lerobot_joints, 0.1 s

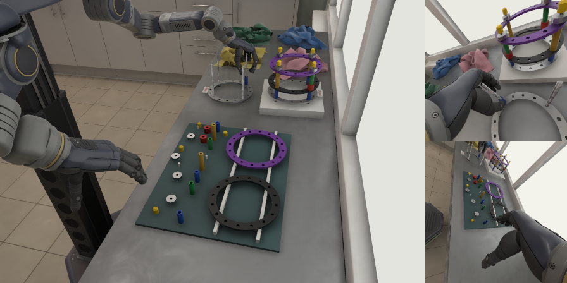R joints 88 65 -55 100 98 -102 -45, 366 -374 218, 0 0 -100, 58 82 0, 96, tips 15 -12 123, 21 106 124, 4 106 125, -13 107 122, -28 104 102. L joints 87 59 -84 96 44 -62 43, 496 441 77, 12 -16 -98, -85 -53 -2, 27, tips 15 -25 125, 24 -68 126, 6 -68 125, -10 -40 66, -21 -39 59. Torso joints 664. Base. Camera 675 -721 641, -22 76 -62, 97 24 -4
{"right_j1.pos": 88.2, "right_j2.pos": 65.0, "right_j3.pos": -54.8, "right_j4.pos": 100.0, "right_j5.pos": 98.2, "right_j6.pos": -102.5, "right_j7.pos": -45.2, "right_grip.pos": 100, "right_thumb_x.pos": 14.9, "right_thumb_y.pos": -12.0, "right_thumb_z.pos": 123.1, "right_index_x.pos": 21.1, "right_index_y.pos": 105.7, "right_index_z.pos": 124.2, "right_middle_x.pos": 4.0, "right_middle_y.pos": 106.3, "right_middle_z.pos": 125.3, "right_ring_x.pos": -12.5, "right_ring_y.pos": 106.7, "right_ring_z.pos": 121.6, "right_little_x.pos": -28.1, "right_little_y.pos": 104.4, "right_little_z.pos": 102.2, "left_j1.pos": 87.3, "left_j2.pos": 59.1, "left_j3.pos": -84.1, "left_j4.pos": 95.9, "left_j5.pos": 43.5, "left_j6.pos": -61.8, "left_j7.pos": 43.2, "left_grip.pos": 28, "left_thumb_x.pos": 14.9, "left_thumb_y.pos": -25.4, "left_thumb_z.pos": 124.6, "left_index_x.pos": 23.7, "left_index_y.pos": -67.6, "left_index_z.pos": 125.6, "left_middle_x.pos": 6.2, "left_middle_y.pos": -67.8, "left_middle_z.pos": 125.2, "left_ring_x.pos": -9.6, "left_ring_y.pos": -40.0, "left_ring_z.pos": 66.1, "left_little_x.pos": -21.3, "left_little_y.pos": -39.5, "left_little_z.pos": 59.4, "t1.pos": 664.4, "forward.pos": 0.0, "left.pos": 0.0, "turn_left.pos": 0.0}

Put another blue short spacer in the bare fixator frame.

{"right_j1.pos": 88.0, "right_j2.pos": 65.3, "right_j3.pos": -54.7, "right_j4.pos": 99.9, "right_j5.pos": 98.4, "right_j6.pos": -102.6, "right_j7.pos": -45.0, "right_grip.pos": 100, "right_thumb_x.pos": 14.9, "right_thumb_y.pos": -12.0, "right_thumb_z.pos": 123.1, "right_index_x.pos": 21.1, "right_index_y.pos": 105.6, "right_index_z.pos": 124.2, "right_middle_x.pos": 3.9, "right_middle_y.pos": 106.3, "right_middle_z.pos": 125.3, "right_ring_x.pos": -12.6, "right_ring_y.pos": 106.7, "right_ring_z.pos": 121.6, "right_little_x.pos": -28.2, "right_little_y.pos": 104.3, "right_little_z.pos": 102.2, "left_j1.pos": 82.1, "left_j2.pos": 67.1, "left_j3.pos": -81.8, "left_j4.pos": 98.4, "left_j5.pos": 43.8, "left_j6.pos": -71.4, "left_j7.pos": 47.3, "left_grip.pos": 28, "left_thumb_x.pos": 14.7, "left_thumb_y.pos": -25.0, "left_thumb_z.pos": 124.6, "left_index_x.pos": 23.8, "left_index_y.pos": -66.9, "left_index_z.pos": 125.5, "left_middle_x.pos": 6.2, "left_middle_y.pos": -67.9, "left_middle_z.pos": 125.2, "left_ring_x.pos": -9.6, "left_ring_y.pos": -40.0, "left_ring_z.pos": 66.1, "left_little_x.pos": -21.1, "left_little_y.pos": -39.5, "left_little_z.pos": 59.5, "t1.pos": 662.5, "forward.pos": 0.0, "left.pos": 0.0, "turn_left.pos": 0.0}
